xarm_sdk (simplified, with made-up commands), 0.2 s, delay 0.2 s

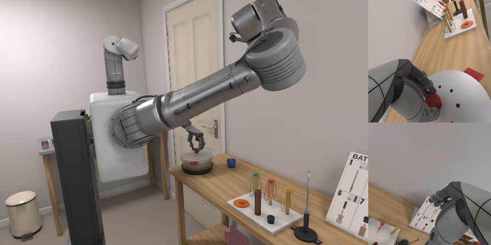R 569 -177 571, 0 0 -100, 100 0 0, 104, tips 9 -10 133, 25 112 135, 7 113 135, -11 113 131. L 533 455 140, 0 -2 -100, -69 73 -1, 26, tips 15 -28 134, 25 -70 136, 7 -71 135, -11 -46 60. Base. Camera -21 -924 643, 32 92 -22, 94 -34 -5
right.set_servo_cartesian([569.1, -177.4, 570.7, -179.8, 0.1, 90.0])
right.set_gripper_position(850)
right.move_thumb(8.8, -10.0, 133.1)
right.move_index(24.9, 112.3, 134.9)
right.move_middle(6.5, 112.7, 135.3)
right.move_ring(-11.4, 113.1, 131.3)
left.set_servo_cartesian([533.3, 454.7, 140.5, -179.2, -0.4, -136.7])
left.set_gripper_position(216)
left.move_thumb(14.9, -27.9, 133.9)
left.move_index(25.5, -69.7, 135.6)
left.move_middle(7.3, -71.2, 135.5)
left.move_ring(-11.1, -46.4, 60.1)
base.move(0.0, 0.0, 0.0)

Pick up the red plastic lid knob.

right.set_servo_cartesian([569.3, -177.5, 570.6, -179.8, 0.1, 90.0])
left.set_servo_cartesian([533.5, 454.8, 135.5, -179.2, -0.4, -136.7])
left.set_gripper_position(93)
left.move_thumb(11.9, -48.9, 127.9)
left.move_index(23.8, -59.6, 132.6)
left.move_middle(6.4, -61.7, 131.9)
left.move_ring(-11.1, -45.5, 60.7)
base.move(0.0, 0.1, 0.0)
